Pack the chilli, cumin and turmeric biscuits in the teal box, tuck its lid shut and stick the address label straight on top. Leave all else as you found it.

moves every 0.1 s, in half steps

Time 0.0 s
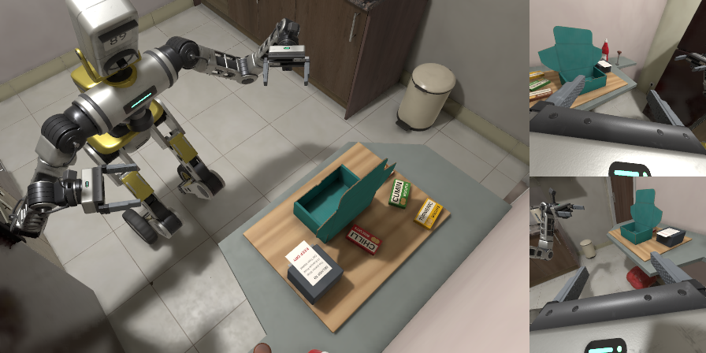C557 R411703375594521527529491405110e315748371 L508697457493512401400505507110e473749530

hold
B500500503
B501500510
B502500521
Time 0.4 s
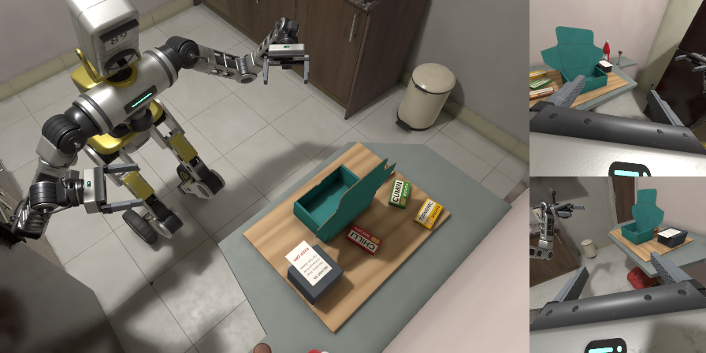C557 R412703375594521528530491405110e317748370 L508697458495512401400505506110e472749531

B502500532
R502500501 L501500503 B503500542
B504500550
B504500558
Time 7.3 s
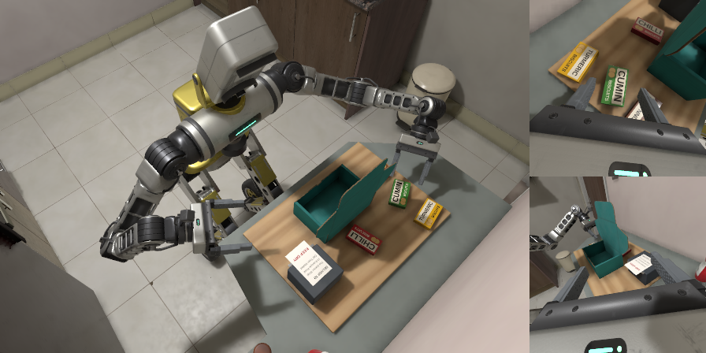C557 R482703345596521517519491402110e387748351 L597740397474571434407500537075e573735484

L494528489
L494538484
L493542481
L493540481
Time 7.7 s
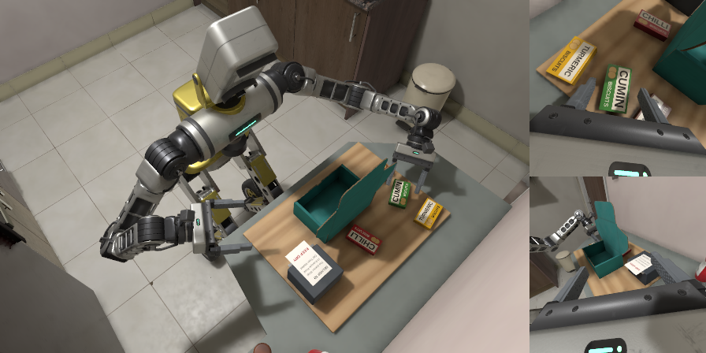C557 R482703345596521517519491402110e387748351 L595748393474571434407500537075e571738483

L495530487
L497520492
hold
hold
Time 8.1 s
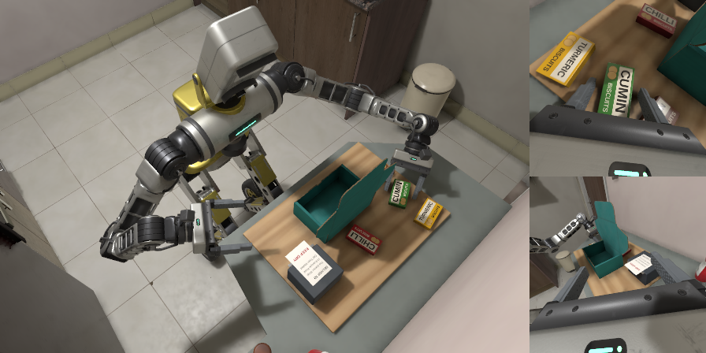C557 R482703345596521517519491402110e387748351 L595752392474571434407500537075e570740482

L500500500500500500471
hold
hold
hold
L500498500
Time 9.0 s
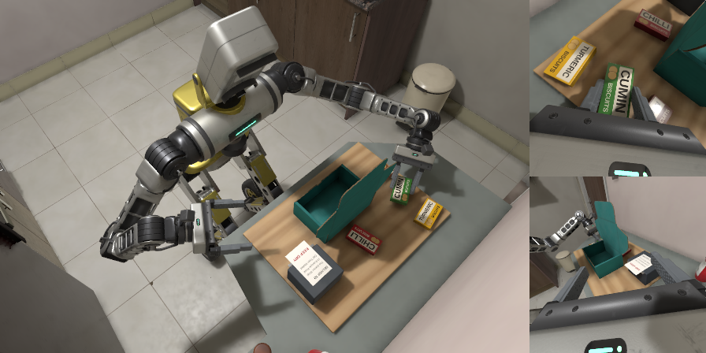C557 R482703345596521517519491402110e387748351 L595747393474571434407500537048e571739483

L508450517
L508452517e510484498
L505464513
L503476508
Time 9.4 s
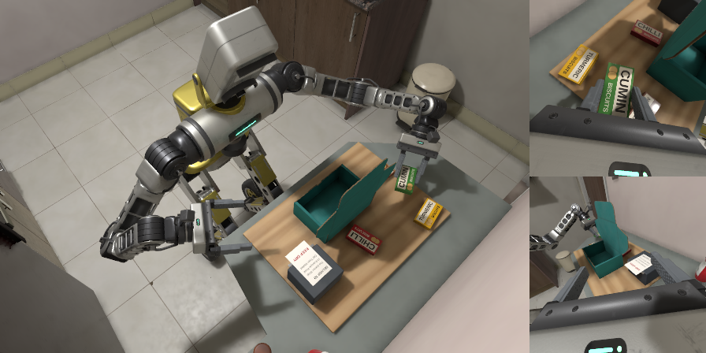C557 R482703345596521517519491402110e387748351 L597738396474571434407500537048e573735483

hold
hold
hold
L491496509496498498500
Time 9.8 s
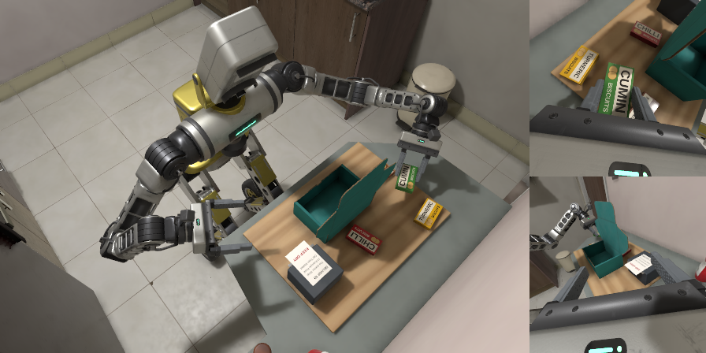C557 R482703345596521517519491402110e387748351 L597737397474570434407500537048e574734483

L481490522493498497500
L467480542486496496500
L454474556481496493500e461514579
L445468556482496491500e453522571
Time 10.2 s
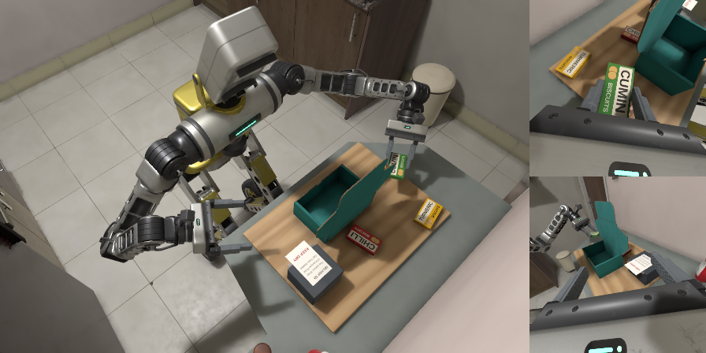C557 R482703345596521517519491402110e387748351 L588732407480564426406509533048e568736496

L440462547486496493500e456524550
L439458531489496495500
L438454515495496496500
L438450495504498497500
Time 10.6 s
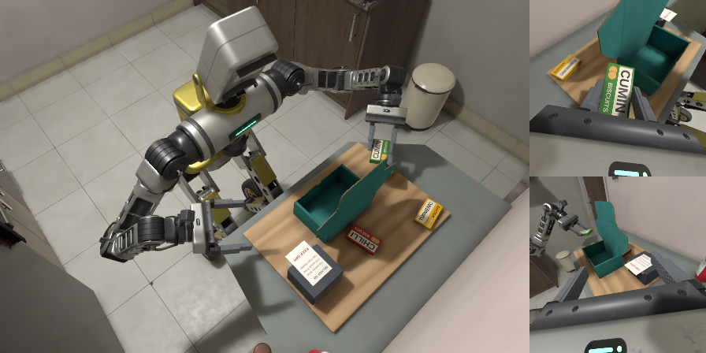C557 R482703345596521517519491402110e387748351 L575723412485560422405515529048e561739503

L440448478509500500500
L445456467511502501500
L451468464511502501500
L452482460511506501500e540446466
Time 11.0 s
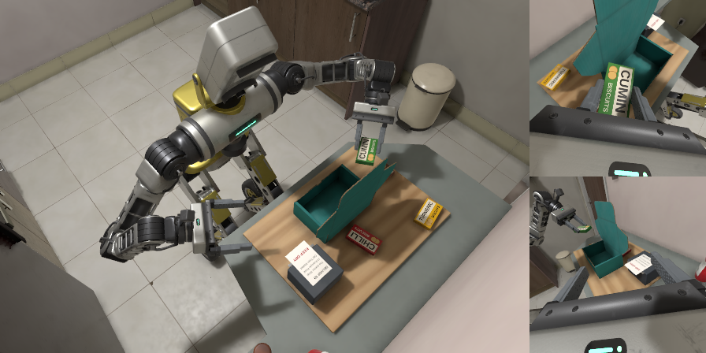C557 R482703345596521517519491402110e387748351 L564715406485566426406513531048e570724502

L451496455510510502500e537478440
L450514450509516504500e529508423
L450534448507522503500
L451552448505526503500
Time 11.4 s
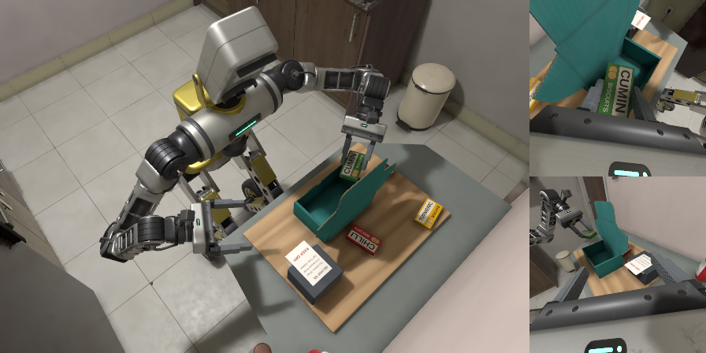C557 R482703345596521517519491402110e387748351 L552719394473571435411508545048e577724487

L453566449505530504500
L456574448504532506500
L456578448502532505500
L456576453502530505500
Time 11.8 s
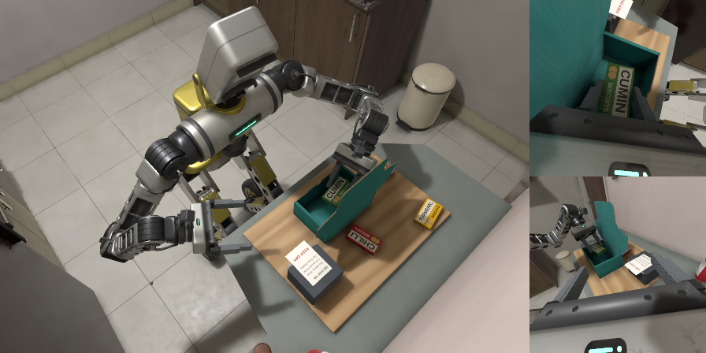C557 R482703345596521517519491402110e387748351 L542735383456571445424503565048e575734474

L462570458502526505500
L471562467503522504500
L480552477502514501500
L488538488500508500500
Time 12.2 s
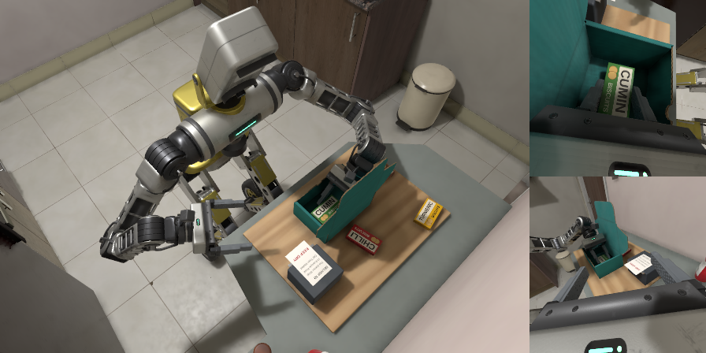C557 R482703345596521517519491402110e387748351 L536748376447571453434500575048e572741466

L495522496
L500510500
hold
hold
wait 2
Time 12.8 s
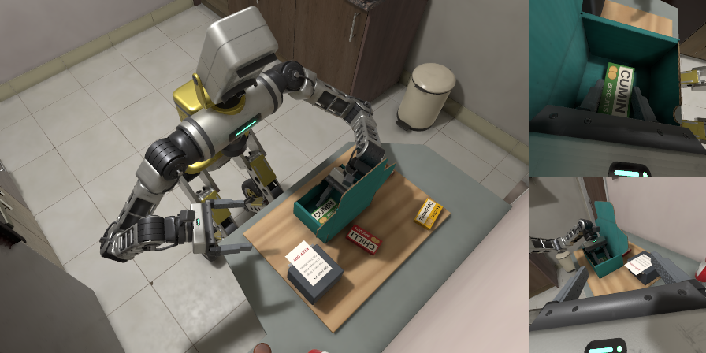C557 R482703345596521517519491402110e387748351 L536750376447571454434500576048e571742467

R504498495496500498500
R510492487492502494500
R515486478485504491500
R521482470479506488500
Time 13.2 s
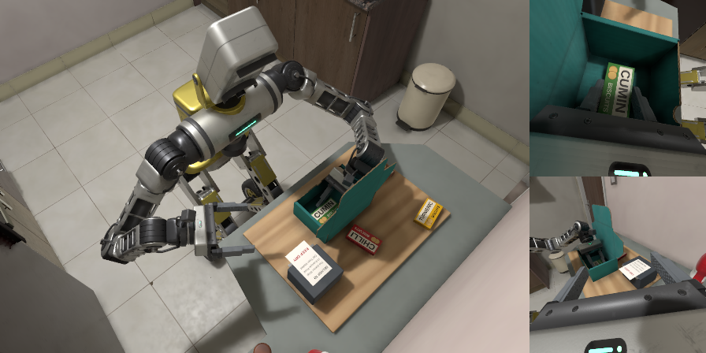C557 R484701342598518513516482403110e388748350 L536750376447571454434500576048e571742467

R527476462472508485500
R533470454462510482500
R538464447455514479500
R541458442448516478500
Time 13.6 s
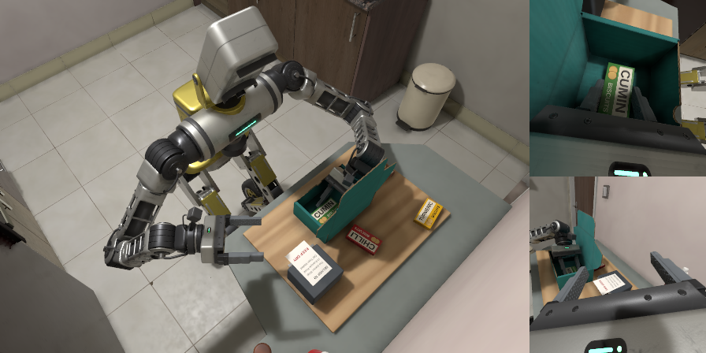C557 R492694331600506501504452412110e392746345 L536750376447571454434501575048e571742467

R543454441441518479500
R545448442434520480500
R546442444425524480500
R546438449418526481500e537480464
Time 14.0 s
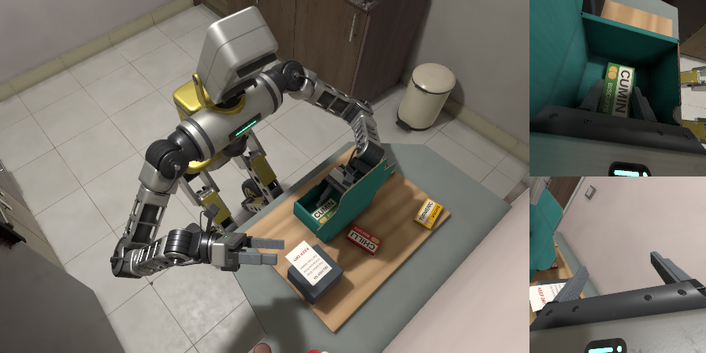C557 R502683319598487487483416449110e399743337 L536750376447571454434501575048e571742467

R546436458411528482500e534472465
R544434468403532485500e534468465
R544432481398534487500e534464465
R543434494392534489500e531460466
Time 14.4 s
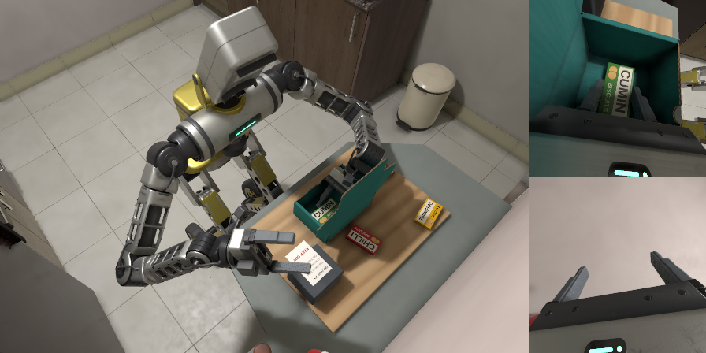C557 R512668313592465483469408524110e407736329 L536750376447571454434501575048e571742467

R542438509388536489500e528456469
R542448524385536490500e527454471
R539458538382534493500
R538472546382532493500
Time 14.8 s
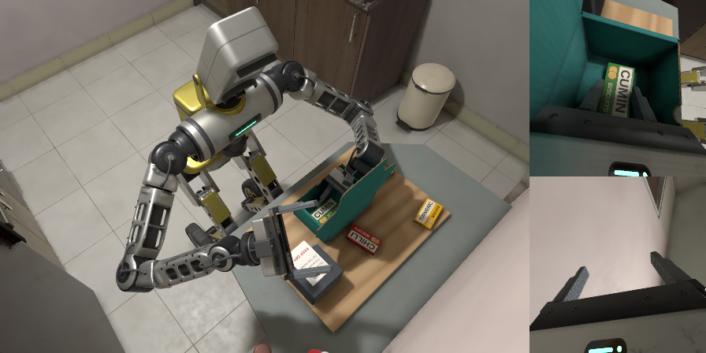C557 R521658318587450495479455587110e413726323 L536751376447571454434500575048e571742467

R537486553383530491500
R537504553384528492500
R533520551388524494500
R529534547392518495500e501448489
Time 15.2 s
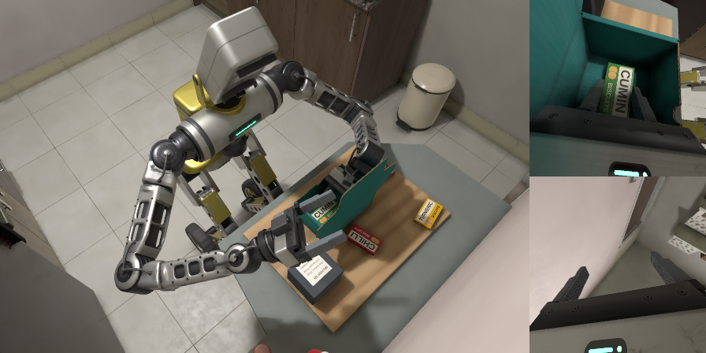C557 R529660331585454526500549587110e417716319 L536750376447571454434500576048e571742467

R524544538398514496500e500444491
R520552527406512498500e498456495
R516558518414508499500e502464496
R510558511423504499500e499464497
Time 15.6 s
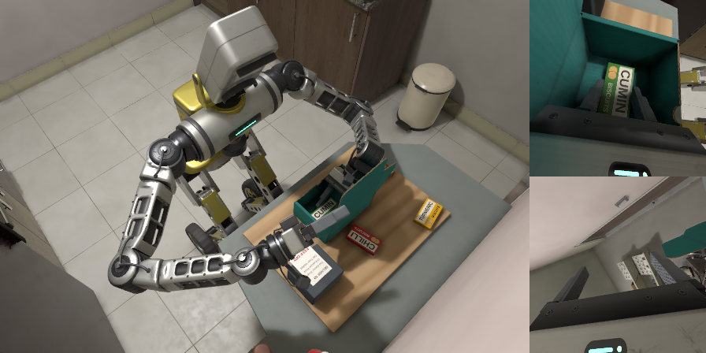C557 R533670336587475542506591541110e417706318 L536750376447571453434501576048e571742467

R505554503433502502500e501466498
R502548496444500502500e496472498
R500540496454498503500e500478500
R499532493466498502500e497484501
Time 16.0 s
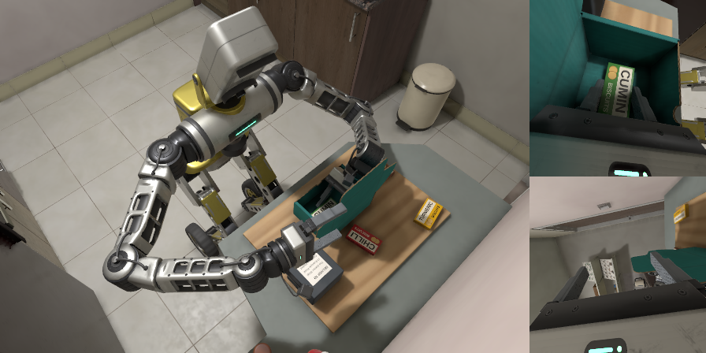C557 R534681336587498549505600495110e416700318 L536750376447571454434500576048e571742467

R500522496477500502500
R499512497488500501500
hold
hold
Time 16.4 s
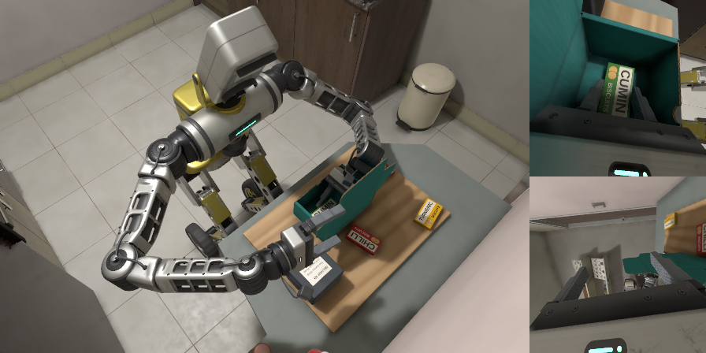C557 R533684335587502550505599487110e416699318 L536750376447571454434500576048e571742467

R505506503496498498500 L500500500500500500515
R513518506490494498500
R524536509482490496500
R533550513477486493500
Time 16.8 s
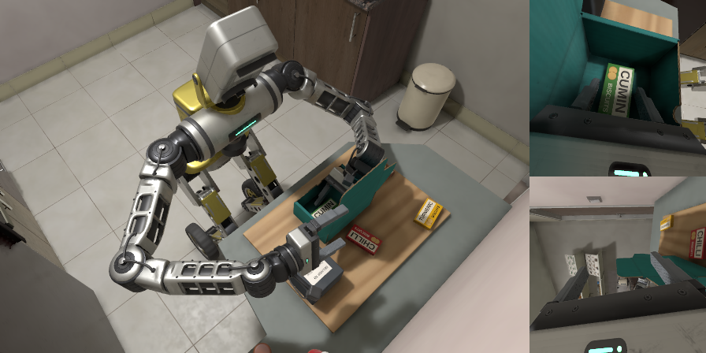C557 R537689337584505554509597477110e420700317 L536750376447571453434501576063e571742467

R539560516473482492500
R541562517469482490500
R541564517468482492500
R541564517468482492500 L500498500
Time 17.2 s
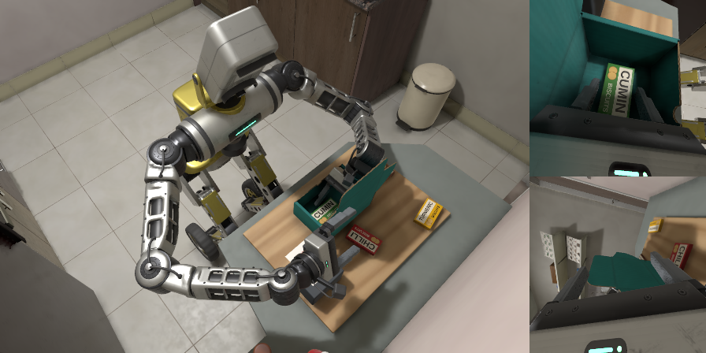C557 R545701340577512562518590460110e432706317 L536750376447571453434501575063e571742467

R542564515468482492500 L502490501
R542564515468482492500 L504480502
R541564517468482492500 L509460509500496500500
R539562516470482493500 L517440515499490502500
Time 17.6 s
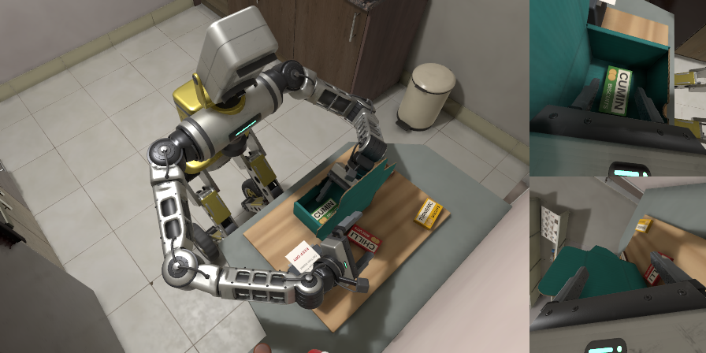C557 R555717344568524569532575442110e446710320 L538744377448571452433501574063e572740466

R533556513470482493500 L527426526497482501500
R528550511469482490500 L538420536498472499500
R522542510469482490500 L545420541498466499500e517464543
R516534508468482492500 L550422544497466501500
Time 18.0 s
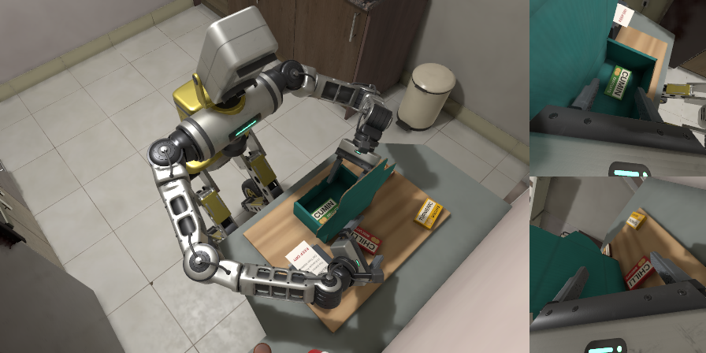C557 R561728346560536572546558433110e457711324 L546727385460570441418502558063e576732474

R510526507468482492500 L555432548500470500500
R504520506468482492500 L559446552503474499500
R500520504470482493500 L564464557504480497500
R500516504469480490494 L571480560505484498500
